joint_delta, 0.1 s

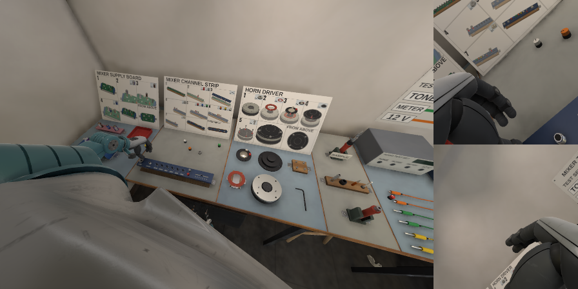R joints 9 44 20 106 121 -59 36, 438 -300 449, 0 100 10, 100 0 2, 96, tips 15 -12 123, 21 106 124, 4 106 125. L joints -45 43 36 101 53 -40 4, 247 585 56, 0 0 -100, -94 -35 0, 27, tips 11 -25 124, 24 -68 125, 6 -67 125. Torso joints 429. Base. Head 35 50. Camera 96 45 642, 53 37 -77, 57 -82 0

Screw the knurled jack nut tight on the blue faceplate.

R500500500500500500500500 L492476501536468491521499t504500500i500500500m500500500 B500500500 E500500
